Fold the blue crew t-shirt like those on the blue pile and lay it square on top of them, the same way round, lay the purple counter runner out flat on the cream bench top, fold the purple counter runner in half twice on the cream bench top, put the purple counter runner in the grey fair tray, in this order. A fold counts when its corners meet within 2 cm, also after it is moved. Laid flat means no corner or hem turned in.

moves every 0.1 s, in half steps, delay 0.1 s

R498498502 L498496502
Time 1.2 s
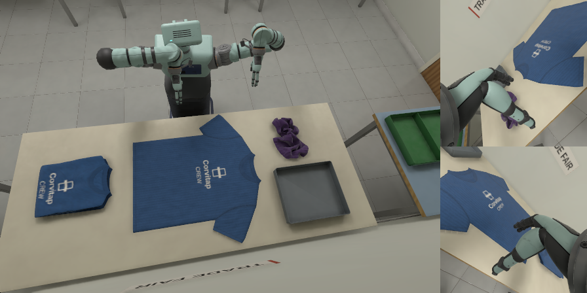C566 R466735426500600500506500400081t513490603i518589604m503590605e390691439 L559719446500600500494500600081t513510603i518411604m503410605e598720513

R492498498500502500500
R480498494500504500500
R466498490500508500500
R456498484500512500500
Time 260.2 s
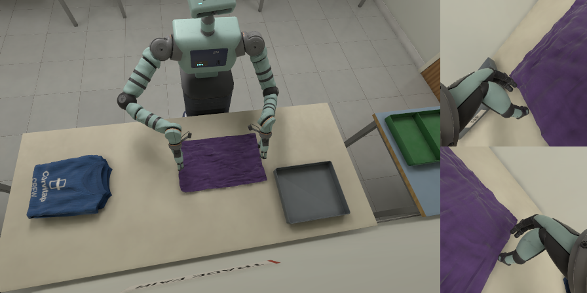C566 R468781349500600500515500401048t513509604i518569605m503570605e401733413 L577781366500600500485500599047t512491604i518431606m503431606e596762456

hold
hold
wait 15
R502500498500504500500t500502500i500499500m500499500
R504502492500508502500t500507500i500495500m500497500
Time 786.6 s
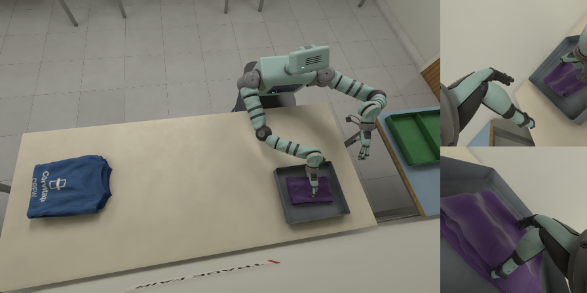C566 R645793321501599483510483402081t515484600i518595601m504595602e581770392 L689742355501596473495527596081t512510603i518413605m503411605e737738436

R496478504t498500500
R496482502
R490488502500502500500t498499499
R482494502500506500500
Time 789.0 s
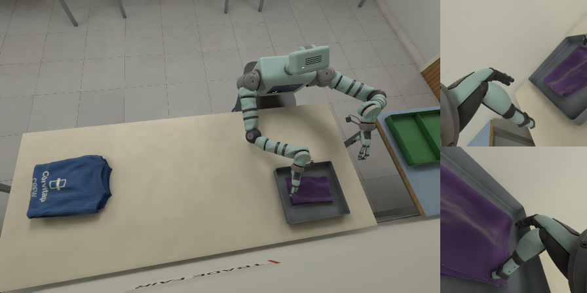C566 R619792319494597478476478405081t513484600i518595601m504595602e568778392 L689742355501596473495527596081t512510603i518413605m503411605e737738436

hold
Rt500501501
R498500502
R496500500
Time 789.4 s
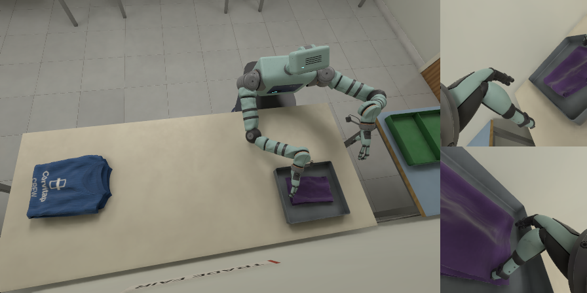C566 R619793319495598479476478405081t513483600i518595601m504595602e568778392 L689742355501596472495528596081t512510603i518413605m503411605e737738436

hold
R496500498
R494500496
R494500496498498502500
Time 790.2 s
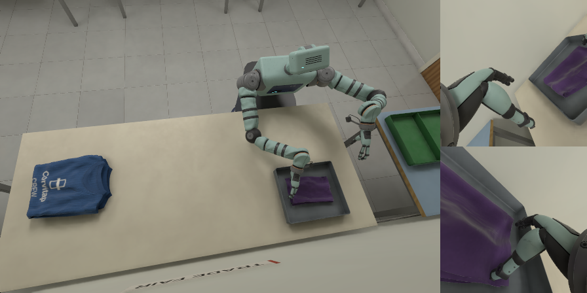C566 R618793318494598479477478405081t513483600i518595601m504595602e568778392 L689741355501596472495528596081t512510603i518413605m503411605e737738436

R494500498498498500500t499504501
R494500498t499504501
hold
hold
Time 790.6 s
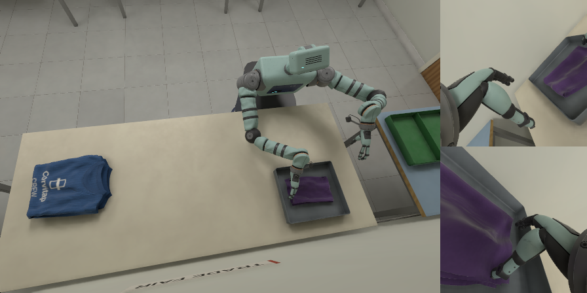C566 R618793317495598478478478405081t513484600i518595601m504595602e567777392 L689742355501596472495528596081t512510603i518413605m503411605e737738436

hold
hold
Rt498502501
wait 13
Rt498502500
hold
hold
hold
hold
hold
hold
Rt499501501
hold
hold
hold
Rt499501500
Rt500501500
hold
hold
hold
hold
Rt500501501
hold
hold
Rt501501500
hold
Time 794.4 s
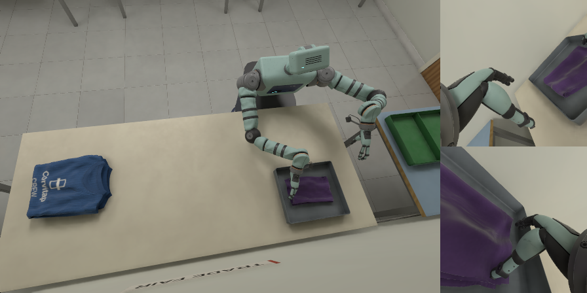C566 R618793317495597478478478405081t514484600i518595601m504595602e567777392 L689742355501596472495528596081t512510603i518413605m503411605e737738436

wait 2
R498500504
hold
R500502506
R500502506498502500500t501500500
R500502506t501499500
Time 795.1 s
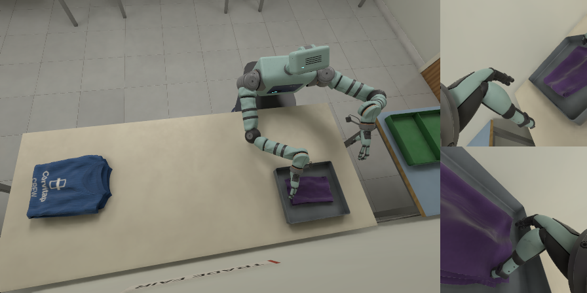C566 R618793318494597478478478405081t514485601i518595601m504595602e567778392 L689741355501596472495528596081t512510603i518413605m503411605e737738436

R502502506
R502502508t502497499
hold
R500502506500502500500
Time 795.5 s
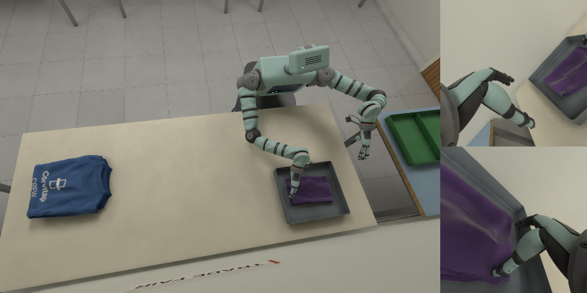C566 R619793319494597478477478405081t513486601i518595601m504595602e568778392 L689742355501596473495528596081t512510603i518413605m503411605e737738436

R502502508
R502502508t502497499
hold
R500500506
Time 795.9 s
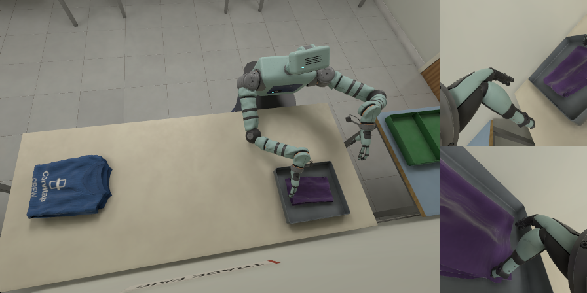C566 R619793319494598479476478405081t513485600i518595601m504595602e568779392 L689742355501596473495527596081t512510603i518413605m503411605e737738436

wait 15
Rt502499500
hold
hold
hold
hold
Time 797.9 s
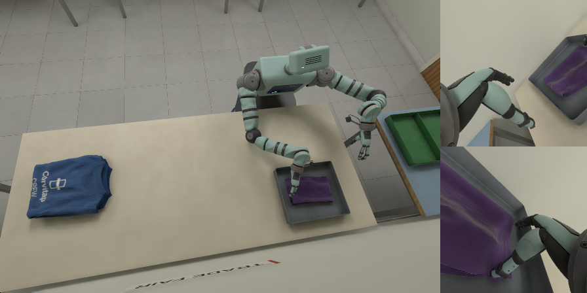C566 R619793320494598479476478405081t515484600i518595601m504595602e568779392 L689741355501596472495528596081t512510603i518413605m503411605e737738436

Rt502498499
hold
hold
hold
hold
hold
hold
hold
Rt502499500
Rt502500500
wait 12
R500498502
R500494502
R498490502
R498488502
R498484502t499500500
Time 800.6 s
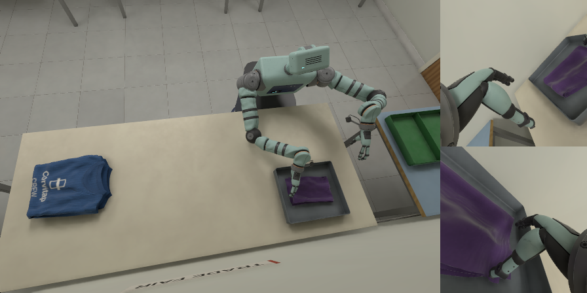C566 R619792320494597479476478405081t516484600i518595601m504595602e569779392 L689742355501596473495527596081t512510603i518413605m503411605e737738436

R498478504t497500500
R498478502500496500500
R500482498500492500500
R500488494502490500500
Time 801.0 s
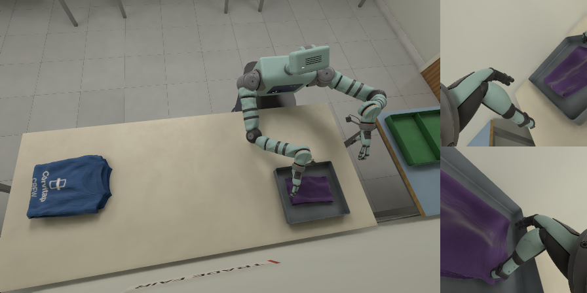C566 R619788319495597478479478405081t513484600i518595601m504595602e569777392 L689741355501596472495528596081t512510603i518413605m503411605e737738436

R498494494504486500500
R498496494504486498500e482486492
R498496494502486498500
R498496492502486498500
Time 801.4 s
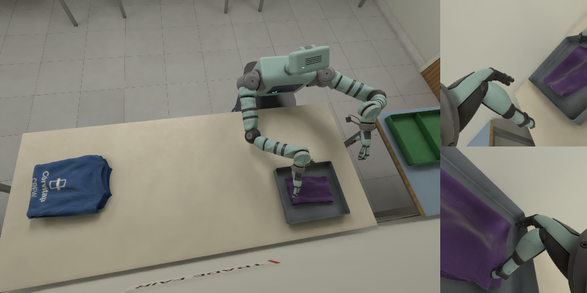C566 R620788317497598480489480403081t513484600i518595601m504595602e566775390 L689742355501596473495527596081t512510603i518413605m503411605e737738436

R498496494502486498500
R500496496502488500500
R498496498502492500500
R498496500
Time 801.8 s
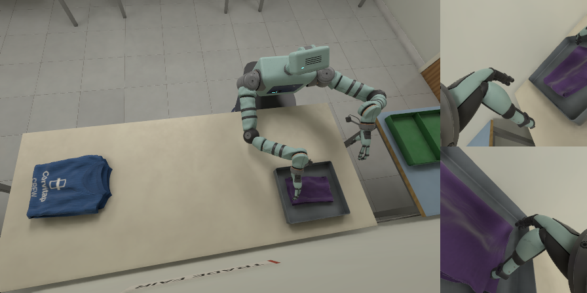C566 R620787316499598482497482402081t513484600i518595601m504595602e564773390 L689742355501596473495528596081t512510603i518413605m503411605e737738436

hold
hold
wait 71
R494500502
R490502500
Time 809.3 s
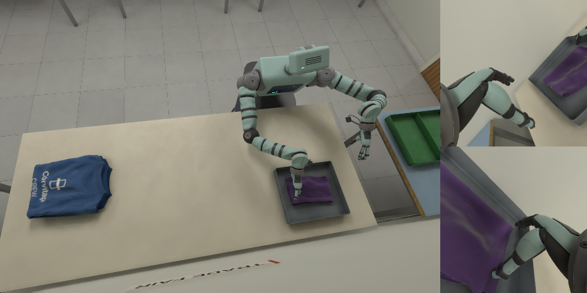C566 R620788316499598482498482402081t513484600i518595601m504595602e564773389 L689742355501596473495527596081t512510603i518413605m503411605e737738436

R488502500498502500500
R486502500496504500500
R486504500
R486504500498502500500
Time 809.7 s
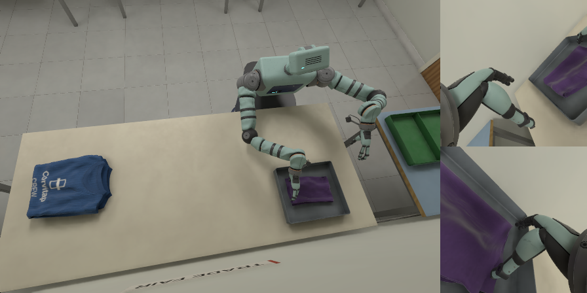C566 R618789315499598481496481402081t513484600i518595601m504595602e562774390 L689742355501596473495527596081t512510603i518413605m503411605e737738436

R488502500498502500500
R490502500498502500500
R494502502498502500500
R496504502
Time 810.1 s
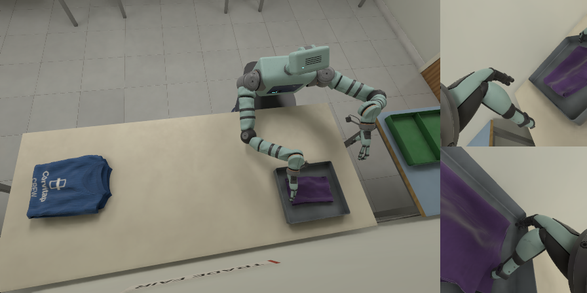C566 R615790315499598479495479402081t513484600i518595601m504595602e560776390 L689742355501596473495527596081t512510603i518413605m503411605e737738436

R498504502
R498506502
R498506504
R498506504498500500500
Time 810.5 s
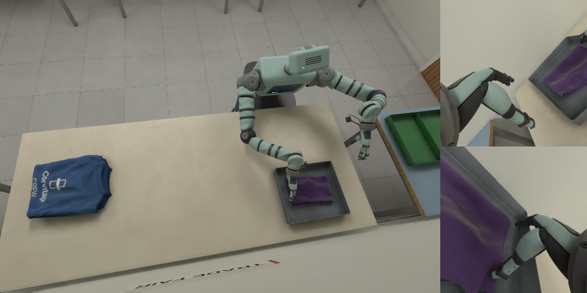C566 R615792315498598479494479402081t513484600i518595601m504595602e560777391 L689742355501596473495527596081t512510603i518413605m503411605e737738436

R498506502
R498504502
hold
Rt499500500
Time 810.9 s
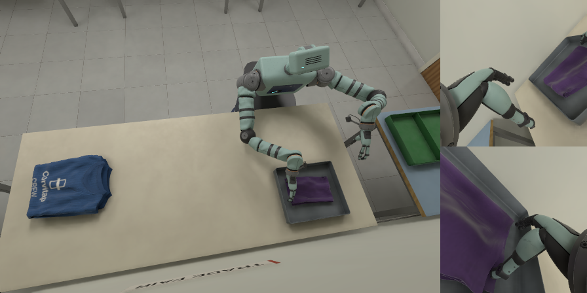C566 R615793315498598479494479402081t513484600i518595601m504595602e560777391 L689741355501596472495528596081t512510603i518413605m503411605e737738436

hold
R500502502
R500502504
R500502506
R500502506
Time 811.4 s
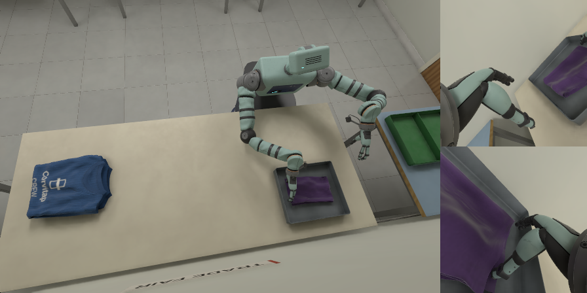C566 R616793315498598479494479402081t512485600i518595601m504595602e560777391 L689742355501596473495527596081t512510603i518413605m503411605e737738436

R500502506
R500502506498502500500t501498500
R500502506t501497499
R500502506t502496499
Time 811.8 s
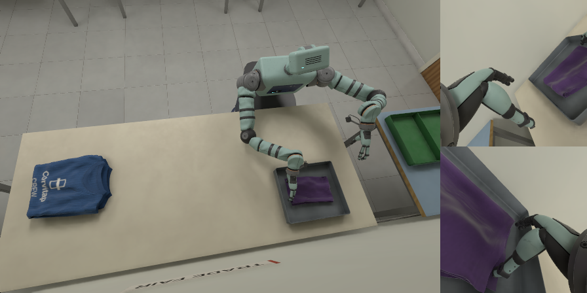C566 R616793316498598479494479402081t511487601i518595601m504595602e561778391 L689742355501596473495527596081t512510603i518413605m503411605e737738436

R500502506t502495499
R502502508t503495498
R502502508498502500500t503495498
Rt504495498
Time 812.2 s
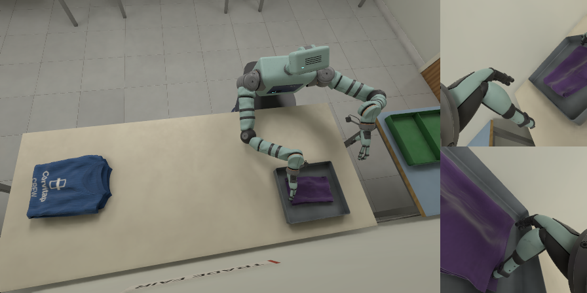C566 R616793316498598479493479403081t511485601i518595601m504595602e561778391 L689742355501596473495527596081t512510603i518413605m503411605e737738436

hold
R500502504t505495498
hold
hold
Rt505497499
hold
Rt505497499
hold
Rt506498499
hold
hold
hold
Rt505499500
hold
hold
Rt505500500
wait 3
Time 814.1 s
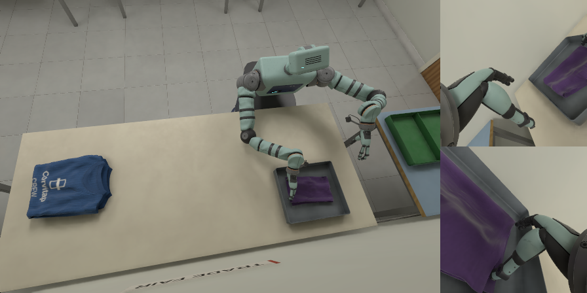C566 R616793317498598479493479402081t513483600i518595601m504595602e561778391 L689741355501596472495528596081t512510603i518413605m503411605e737738436

Rt505501500
Rt505501501
hold
hold
hold
Rt505502500
hold
hold
hold
Rt504502501
Rt503501501
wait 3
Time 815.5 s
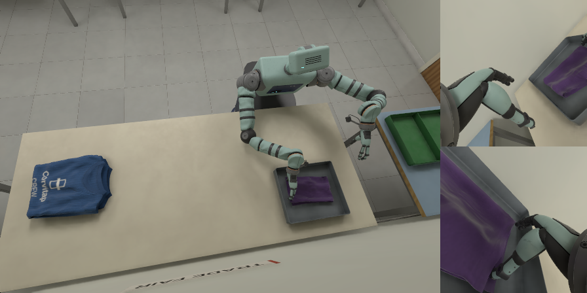C566 R616793317498598479493479402081t513483600i518595601m504595602e561778391 L689741355501596472495528596081t512510603i518413605m503411605e737738436

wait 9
R500502502
R502502504
hold
Rt504500500
R502502504
hold
hold
R502500504
R502498504
R502494502
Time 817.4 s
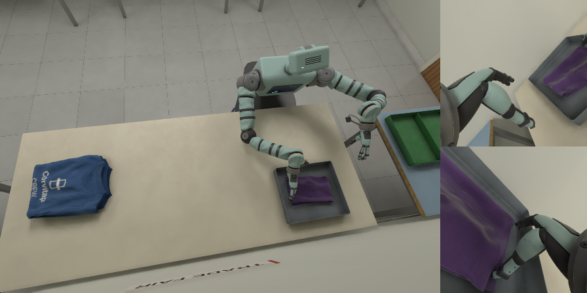C566 R617793317498598479493479402081t512485600i518595601m504595602e561779391 L689742355501596473495527596081t512510603i518413605m503411605e737738436

R500492502
R500490504
R498488504
R498486502t498500500
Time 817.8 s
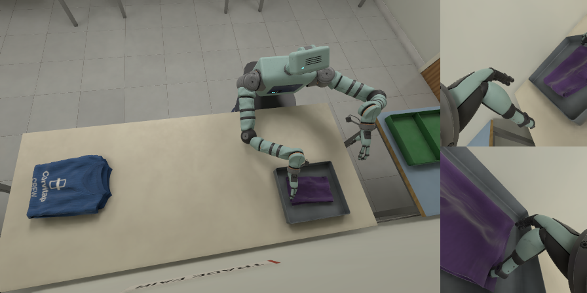C566 R617792317498598478493478403081t516484600i518595601m504595602e561778391 L689742355501596473495527596081t512510603i518413605m503411605e737738436

R498484502t497500500
R500482502
R506484502
R510490502502500500500
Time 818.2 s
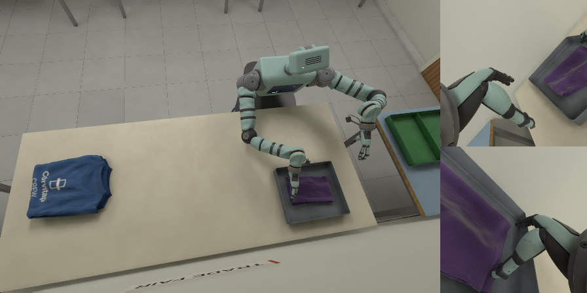C566 R618789317498598478493478403081t513484600i518595601m504595602e563777391 L689741355501596472495528596081t512510603i518413605m503411605e737738436

R512494502502502500500
R514496502
R518496502502500500500
R516498502
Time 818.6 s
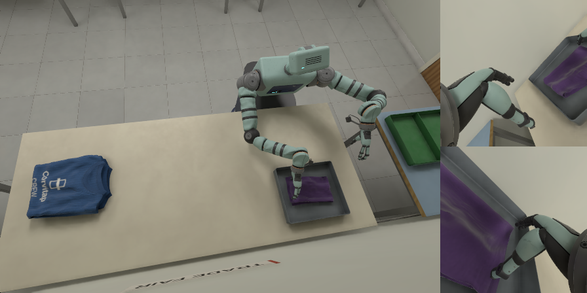C566 R621788317498598480492480402081t513484600i518595601m504595602e567775391 L689742355501596473495527596081t512510603i518413605m503411605e737738436

R512498502502502498500
R508496502
R504496502
hold
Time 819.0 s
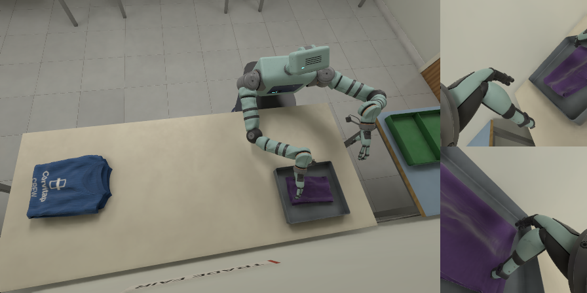C566 R624788317498598481491481402081t513484600i518595601m504595602e569774390 L689742355501596473495528596081t512510603i518413605m503411605e737738436

hold
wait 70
R496498502500504500500e500492498
R492500500498510500500
R490502500498512500500
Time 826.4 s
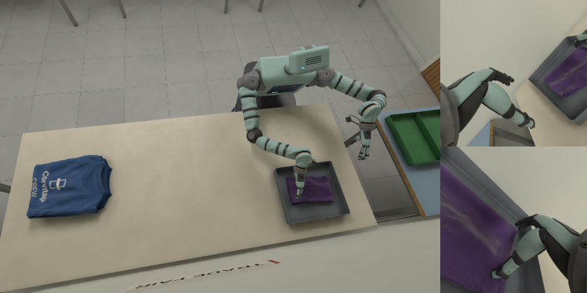C566 R624789317498598481489481403081t513484600i518595601m504595602e569774390 L689742355501596472495528596081t512510603i518413605m503411605e737738436

R490502502498514500500
R490500500498514500500
R492502500498510500500
R494504502498506502500
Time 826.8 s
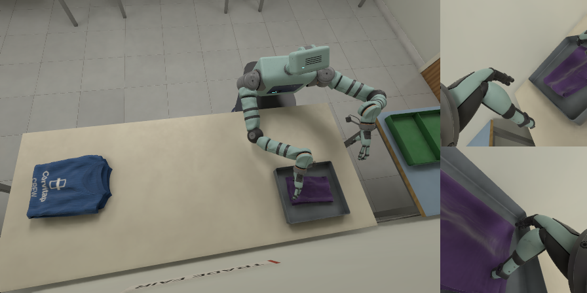C566 R622790316496598480479479404081t513484600i518595601m504595602e571774391 L689742355501596473495527596081t512510603i518413605m503411605e737738436

R496506504
R498506504500502500500
R498506502
R496506502500502500500
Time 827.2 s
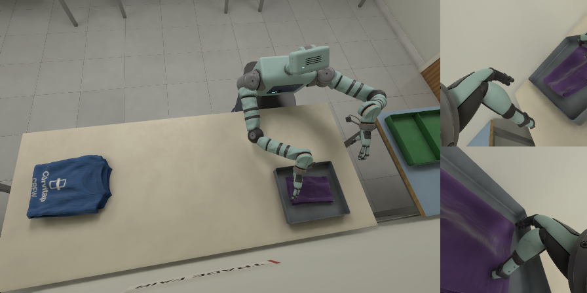C566 R621791317494598479477478405081t513484600i518595601m504595602e571775391 L689742355501596473495527596081t512510603i518413605m503411605e737738436

R496504502
R498502502
Rt499500500
hold
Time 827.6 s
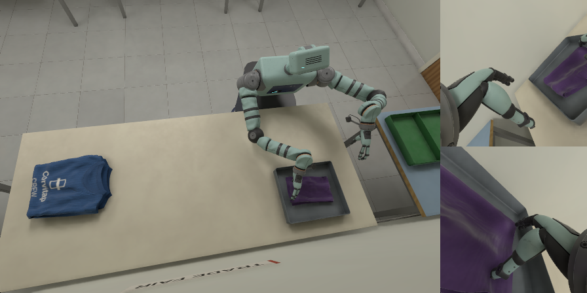C566 R621793316494598480476479405081t513484600i518595601m504595602e571775391 L689741355501596472495528596081t512510603i518413605m503411605e737738436

R496500500498498500500
hold
R494500498498498500500
R494500498498496500500
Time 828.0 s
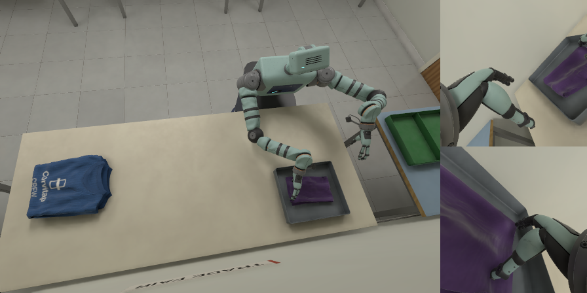C566 R621793316495598479477479405081t514483600i518595601m504595602e571775391 L689742355501596472495528596081t512510603i518413605m503411605e737738436

R494500498498496500500
R494500498500496500500t498502501
R496500496500496500500
R496500498498496500500
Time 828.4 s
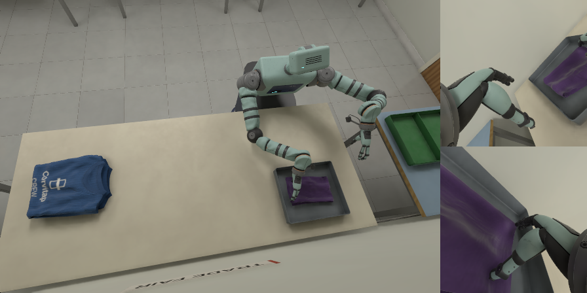C566 R621793315495598480480479404081t514482599i518595601m504595602e570775391 L689742355501596473495528596081t512510603i518413605m503411605e737738436

R494500500t497504501
hold
R496500500
Rt497504501
hold
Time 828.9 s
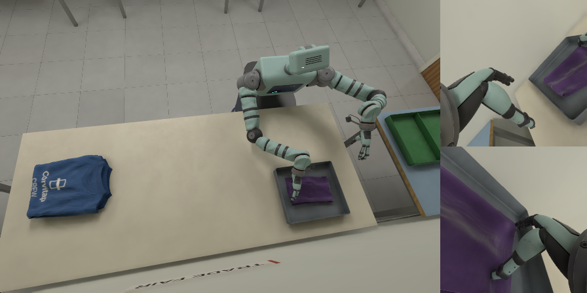C566 R621793315496598479481479404081t512484600i518595601m504595602e569775391 L689742355501596472495528596081t512510603i518413605m503411605e737738436

hold
hold
Rt499503501
hold
hold
Rt499502501
hold
hold
hold
Rt500502501
hold
hold
hold
hold
hold
Rt500502500
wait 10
Rt501501500
hold
Rt501501501
Rt502501501
hold
R498500502
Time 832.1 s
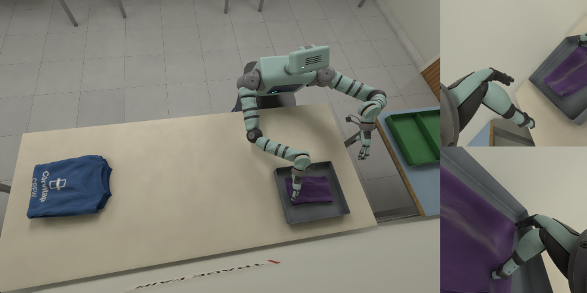C566 R620793315496598479481479404081t513484600i518595601m504595602e569775391 L689742355501596472495528596081t512510603i518413605m503411605e737738436

Rt502501501
hold
hold
Rt503501500
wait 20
R498496502
R498492502
R500490502
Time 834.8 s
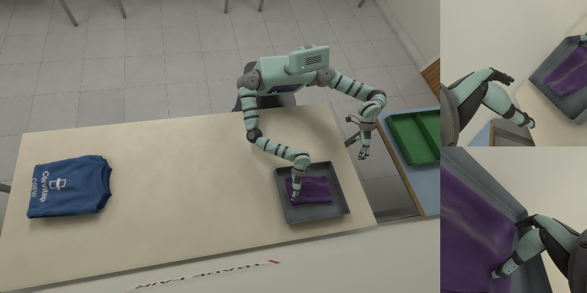C566 R620792315496598479481479404081t515484600i518595601m504595602e569775391 L689742355501596473495527596081t512510603i518413605m503411605e737738436

R500486502
R498482504t498499500
R498480504500498500500t497499500
R500482506504494500500
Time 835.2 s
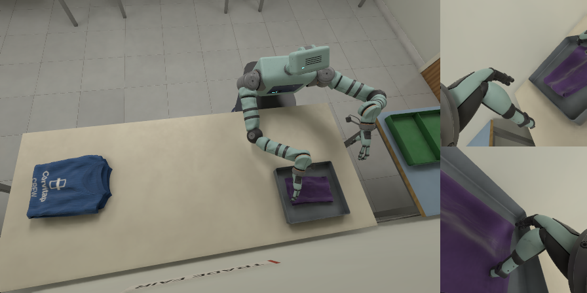C566 R621790315495598479481478404081t516484600i518595601m504595602e569774391 L689742355501596473495527596081t512510603i518413605m503411605e737738436

R502488508508490500500
R502492510510488500500
R502496510510486500500
R504498510510486498500
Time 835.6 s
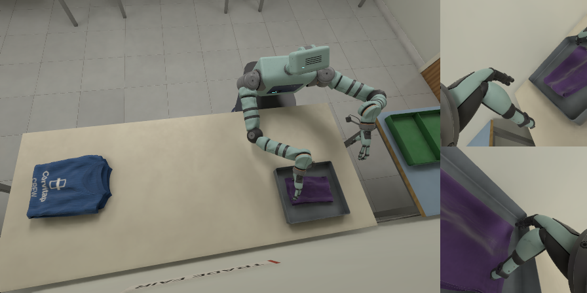C566 R621788316497599484489484402081t513483600i518595601m504595602e569773390 L689742355501596473495527596081t512510603i518413605m503411605e737738436

R504498512512486498500
R504498512512486500500
R504498512512486500500
R504498512512486500500e498488496
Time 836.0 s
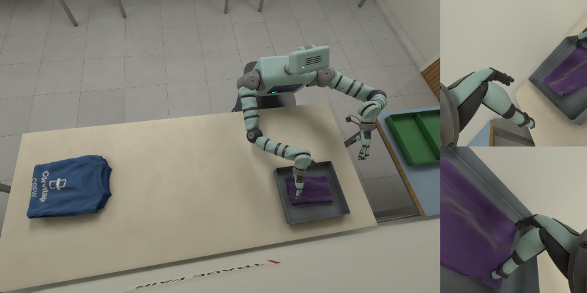C566 R623788318498600493500493400081t513483600i518595601m504595602e569772390 L689742355501596473495528596081t512510603i518413605m503411605e737738436

R504496510510486498500
R504496510510486498500
R504498512510486500500
R502498510508488500500
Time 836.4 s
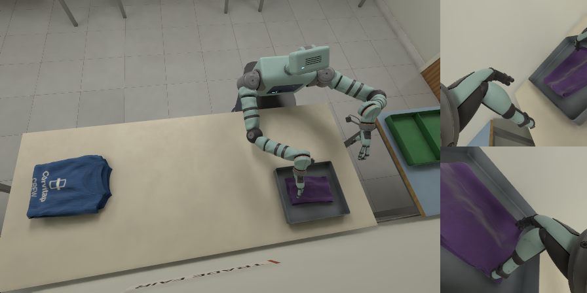C566 R624789321499600501511501401081t513483600i518595601m504595602e568770389 L689742355501596473495527596081t512510603i518413605m503411605e737738436

R500498506506492500500
R500500504506496500500
R498502504504500500500
R498504502504500500500
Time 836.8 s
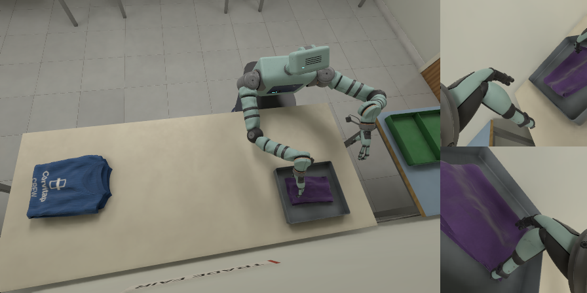C566 R625789322498600506516506401081t513483600i518595601m504595602e569770389 L689742355501596473495528596081t512510603i518413605m503411605e737738436

R498508502504500500500
R498508502504500500500
R498508502506500500500
R498506502506500500500
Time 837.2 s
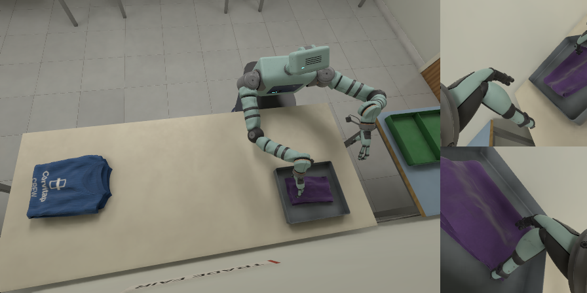C566 R625792321498600509516509402081t513483600i518595601m504595602e570769389 L689742355501596473495527596081t512510603i518413605m503411605e737738436

R498506502504500500500
R496506502504500500500
R496504502
R498502502502500500500
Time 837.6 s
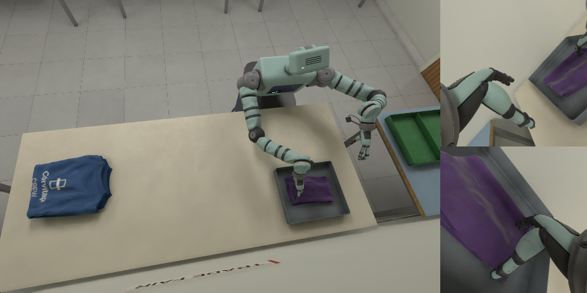C566 R625793321498599513516513402081t513483600i518595601m504596602e571769389 L689742355501596473495527596081t512510603i518413605m503411605e737738436

hold
hold
Rm499499501
hold
hold
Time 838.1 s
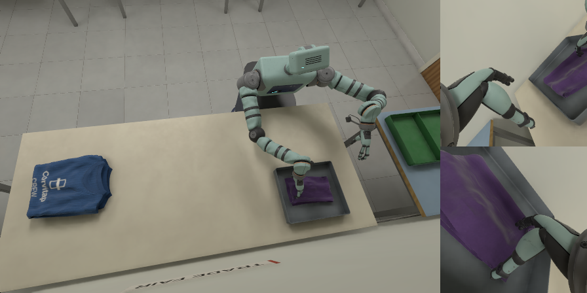C566 R625794321498599513516513402081t513483600i518595601m504595602e571769389 L689741355501596472495528596081t512510603i518413605m503411605e737738436

hold
hold
hold
hold
hold
hold
hold
hold
Rm500499501
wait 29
R496500502
R496500500m499498500
R496500498
R496500498m499499500
R496500498
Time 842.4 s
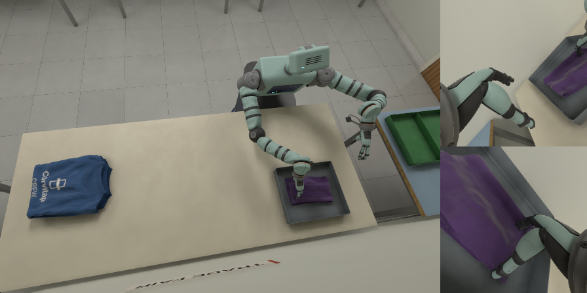C566 R625794321498599513516513402081t513484600i518595601m504593602e571768389 L689742355501596473495528596081t512510603i518413605m503411605e737738436

R496500498m499501501
R496500496m499502501
R496500496m499503500
R496502498m499504500
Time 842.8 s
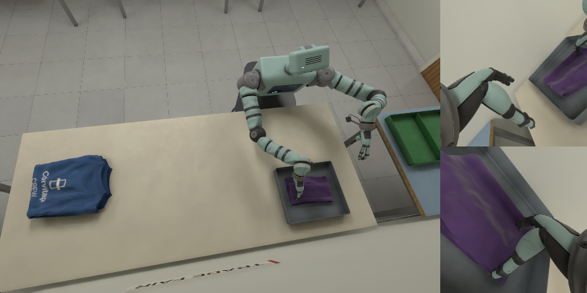C566 R625793320498599513516513402081t513484600i518595601m503592603e572767389 L689741356501596472495528596081t512510603i518413605m503411605e737738436

R496502498m499505499
R496500498
R498500498m499505499
hold
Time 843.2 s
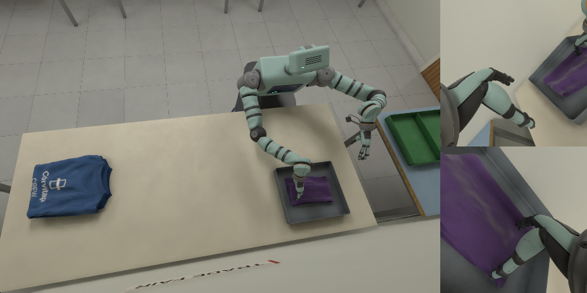C566 R625793319498599513516513402081t513484600i518595601m503594603e572766388 L689742355501596473495528596081t512510603i518413605m503411605e737738436

Rm500504499
R496500502
hold
hold
R498500502
hold
hold
hold
hold
hold
Rm500502500
hold
hold
hold
hold
hold
Rm500501500
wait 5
Rm501501500
hold
hold
hold
hold
Rm500501499
